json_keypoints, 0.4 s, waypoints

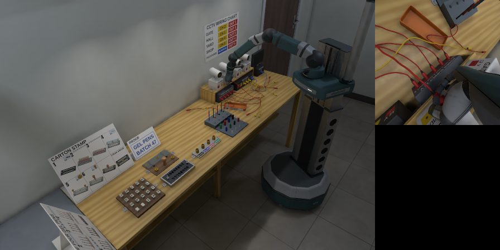R 361 -573 133, -41 -49 -77, 73 33 -60, 0, tips 18 37 106, 19 58 109, 6 45 62. Base. Camera 1373 1298 1243, -25 -77 -59, -93 35 -6
{"arm": {"points": [410.2, -514.6, 225.5, 353.8, -576.4, 138.9, 368.5, -569.9, 127.0], "thumb": [18.2, 37.1, 105.7], "index": [19.0, 58.0, 108.9], "middle": [6.4, 44.7, 62.3]}, "base": [0.0, 0.0, 0.000]}

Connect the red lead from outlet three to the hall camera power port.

{"arm": {"points": [410.2, -514.6, 226.5, 349.4, -578.5, 143.5, 373.3, -567.9, 124.2], "thumb": [17.7, 25.1, 106.0], "index": [17.7, 70.3, 108.5], "middle": [6.4, 43.7, 65.3]}, "base": [-0.1, 0.0, 0.000]}
